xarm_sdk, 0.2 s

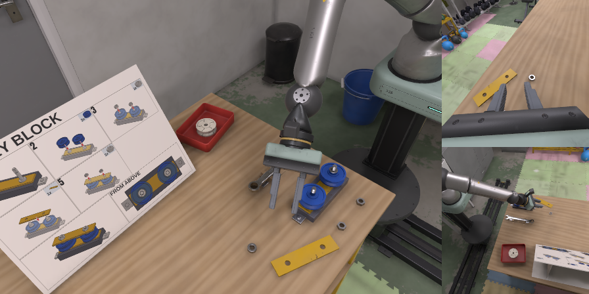R 758 20 84, 71 36 -60, 45 -89 0, 34. Camera 1095 220 662, -46 -52 -72, -70 71 -6
arm.set_servo_cartesian([758.1, 19.6, 83.5, -179.6, -52.9, 26.5])
arm.set_gripper_position(262)

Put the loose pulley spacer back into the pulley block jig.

arm.set_servo_cartesian([804.5, 11.9, 66.5, -180.4, -53.0, 21.6])
